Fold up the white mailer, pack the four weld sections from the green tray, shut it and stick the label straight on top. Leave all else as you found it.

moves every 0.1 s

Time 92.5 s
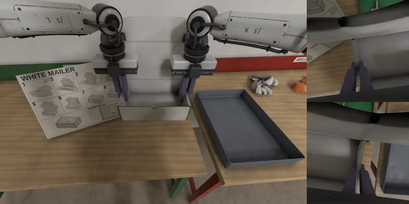C545 R532588343500600499600500501009e592519297 L473587343500600499600500501009e417509294 E500545

L500499499 B500500579
B500500578
B500500575
B500500573
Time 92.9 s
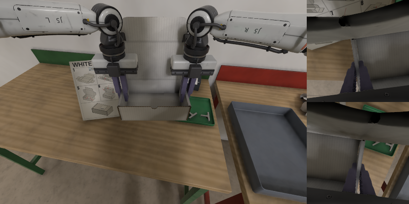C545 R532587343500600499600500501009e592519297 L473587343500600499600500501009e417509294 E500545

B500500570
B500500568
B500500565
B500500562
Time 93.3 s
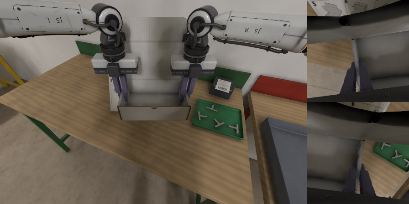C545 R532587343500600499600500501009e592519297 L473587343500600499600500501009e417509294 E500545

B500500558
L501500500 B500500555
B500500551
B500500547
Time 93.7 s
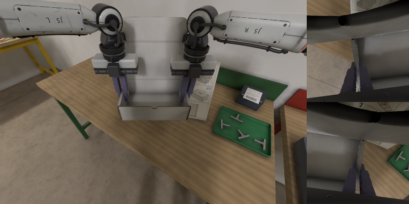C545 R532588343500600499600500501009e590519299 L474587343500600499600500501009e416509293 E500545

B500500544
R501499499 B500500540
B500500535
B500500531
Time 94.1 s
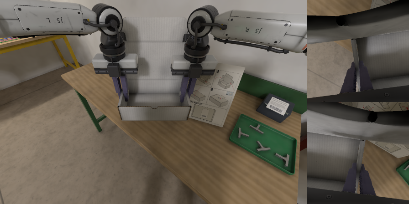C545 R533587343500600499600500501009e592518297 L474587342500600500600500501009e417509294 E500545

B500500527
L501500501 B500500522
B500500517
R501500500 B500500513
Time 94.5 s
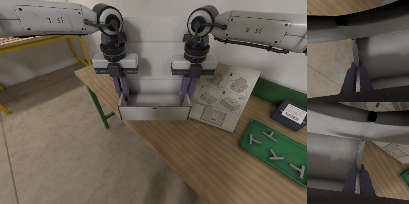C545 R533587343500600499600500501009e592518297 L474587343500600500600500500009e418509295 E500545

B500500508
B500500504
hold
hold
E499500
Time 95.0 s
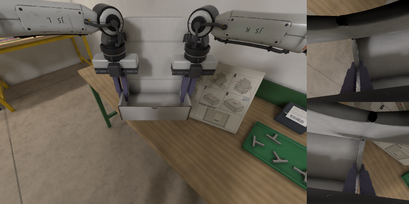C545 R533587343500600499600500501009e592519297 L474587343500600500600500500009e418509295 E500545

E486501
E458504
E427507
E406509
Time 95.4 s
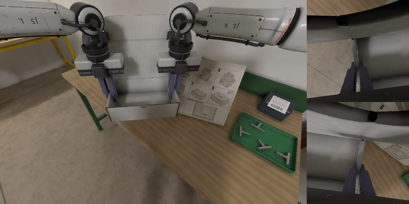C546 R516587346500600499599500515009e582518310 L458586337500600500599500515009e409508281 E492546

E405510
E424508
hold
hold
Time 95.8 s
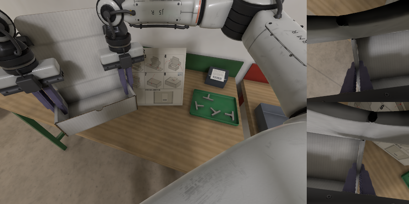C548 R476586344500600499587500549009e550518333 L424586316500600499587500548009e398508247 E471548

hold
hold
hold
hold
hold
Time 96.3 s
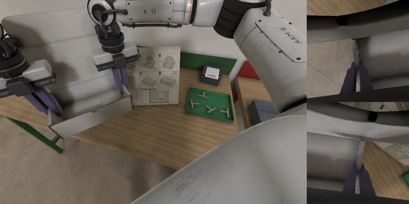C548 R473586343500600499586500551009e548518334 L422586314500600500586500550009e398508244 E470548

R517501498500503500500 L514501504500503500500
R534503495500507500500 L528503509500507500500
R541504495500508500500 L534504511500508500500
R540504495500508500500 L534504510500508500500
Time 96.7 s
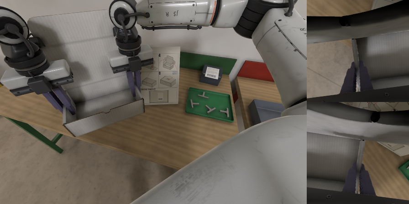C548 R488588342500600500591500541009e560518334 L434587318500600499591500541009e402509249 E470548

R538506494500508500500 L532507510500508500500
R538510494500508500500 L533510510500508500500
R539512495500508500500 L534512510500508499500e521504518
R538512495500507500500 L534513510500508499500e522506518
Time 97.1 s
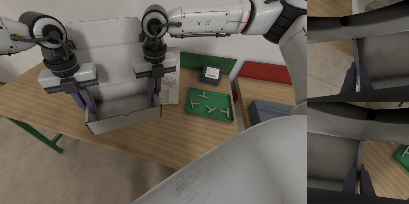C548 R505593339499600500596501529009e578521332 L449592322500600499596500529009e411511258 E470548

R535515494500507500500 L531516510500508500500
R532520494500507500500 L529521509500507500500
R531523495500506500500 L528523509500507500500
R530523496500506500500e527509487 L528524509500507500500
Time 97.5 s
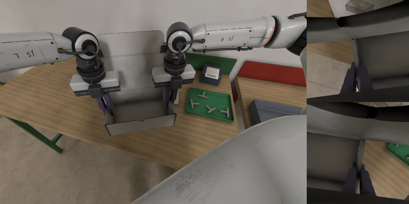C548 R520602337499600500598501519009e593526327 L462601327500600499598500518009e420516265 E470548

R526525496500505500500e520509489 L524526507500505500500
R520527497500504500500e516509491 L519527506501504500500
R518529497500504500500 L517529505501504500500
R517529497500504500500 L516529505501504500500
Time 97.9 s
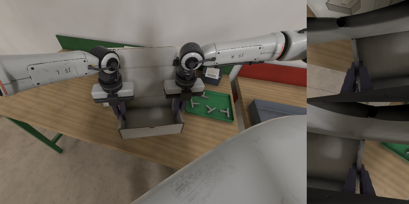C548 R529614336499600500599501512009e601530323 L471613329500600499599500511009e428524270 E470548

R511530498 L510531503
R503531499 L503532501
R499526500 L499526501
R500519500 L499519501
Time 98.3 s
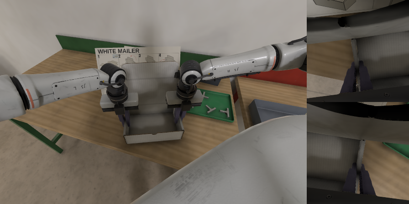C548 R531625335500600500599500510009e601534323 L472625330500600499599500510009e432532272 E470548

R500512500 L500512500
R500508499499500500521 L500508500500500500521
R500504500 L500505501
R500502500
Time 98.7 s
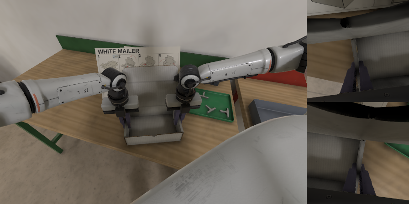C548 R531629336500600500599501510020e600535324 L472629330500600499599500510017e432535272 E470548

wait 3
R500499500
L500500500
hold
hold
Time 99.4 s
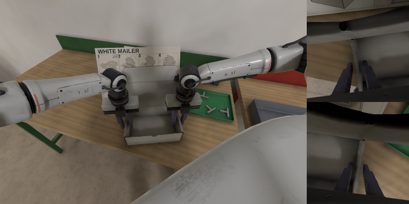C548 R531630335500600499599501510030e600535323 L472629330500600499599500510030e432535272 E470548

R500477500 L500479500
R502455500501501500500 L499459499e494471497
R510451496502502499500 L492453497501500498500
R520459495503503499504 L484459495500500496500
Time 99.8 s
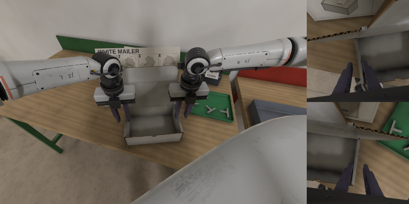C548 R533615335500600501600500509030e605532320 L471615330501600500599499510030e428526271 E470548

R533477502505506499500 L474468493500500492500
R544493511508509498506 L465477491501501490500
R547499520509509498500 L460484490501500488500
R545500526508509498500 L459488489500500488500
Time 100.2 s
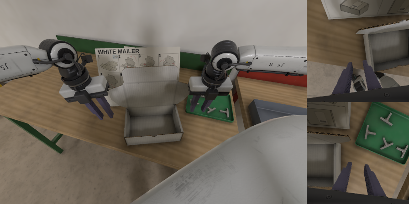C548 R552609341502599513600499496036e619534306 L454603325518598502598482510030e409522260 E470548

R542500531508509498500 L458491488500500488500
R539500535509509497505 L461491489501500489500
R534500539509509497500 L476495493500500493500
R529500543509509498503
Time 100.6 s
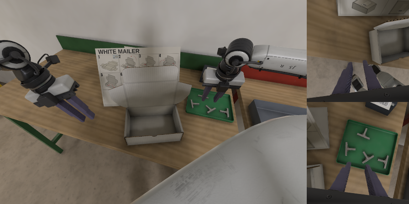C548 R569609357508596525598497482044e625536298 L441600321531595503595469509030e396526249 E470548

R523500548509509498500
R517500550509509498500 L501500501
R512499549509508498500 L499500500500500500500
R510501547509508499504
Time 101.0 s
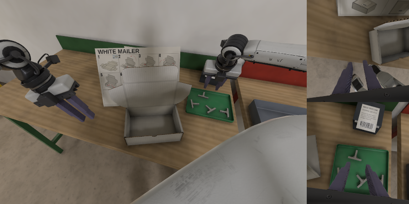C548 R576609376513593535595497470044e622535303 L441600321531595503595469509030e396526249 E470548

R509506544509508499500
R508512539508506499500e485496518 Le501500500
R505525526505504499500
R502532513
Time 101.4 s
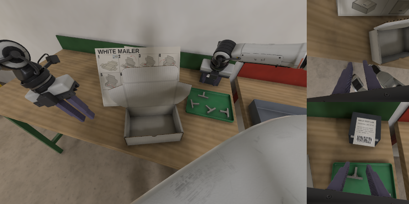C548 R579617393519589542592499460048e615534310 L441600321531595503595469509030e396526249 E470548

R500524503
R499508500501500500500
hold
hold
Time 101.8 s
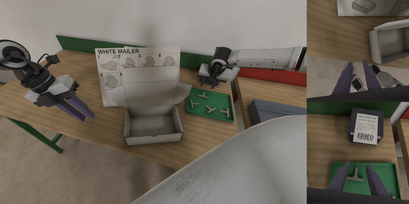C548 R579621393519588543592500460048e614535312 L441600321531595503595469509030e396526249 E470548

R500517500500500500482
R499533500
R499531499
R500520499
